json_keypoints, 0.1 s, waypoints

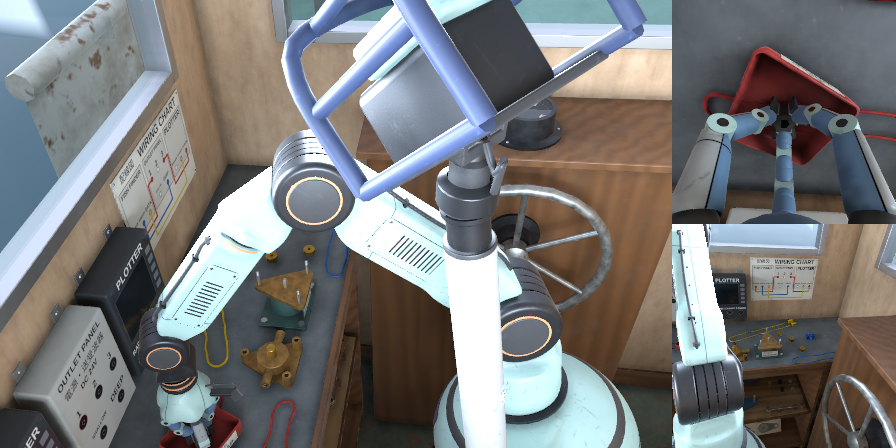R 375 321 27, -1 0 -100, -4 100 0, 16, tips 0 -16 146, 14 8 146, -14 8 146. Base. Camera -201 651 1010, 45 -60 -66, -83 -56 -5
{"arm": {"points": [376.1, 320.6, 146.8, 375.5, 302.7, 26.7, 374.1, 339.0, 26.8], "thumb": [0.0, -16.4, 145.9], "index": [14.2, 7.9, 145.9], "middle": [-13.8, 7.8, 146.3]}, "base": [0.0, 0.0, 0.000]}

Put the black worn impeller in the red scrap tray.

{"arm": {"points": [376.1, 320.1, 145.5, 376.2, 298.9, 25.4, 373.9, 342.4, 25.6], "thumb": [0.0, -20.8, 146.0], "index": [18.1, 10.6, 146.0], "middle": [-17.6, 10.1, 146.4]}, "base": [-0.2, 0.0, 0.000]}
